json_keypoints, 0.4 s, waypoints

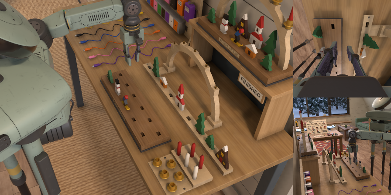R 711 128 149, -1 -1 -100, 93 -38 0, 28. Base. Camera -88 -684 1004, 53 49 -69, 68 -73 1
{"arm": {"points": [711.6, 128.5, 269.4, 688.5, 136.7, 149.5, 733.1, 118.6, 149.4]}, "base": [0.0, 0.0, 0.000]}

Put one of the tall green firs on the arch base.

{"arm": {"points": [812.9, 82.5, 271.7, 790.6, 91.4, 151.7, 835.2, 73.4, 151.7]}, "base": [-0.1, 0.0, 0.000]}
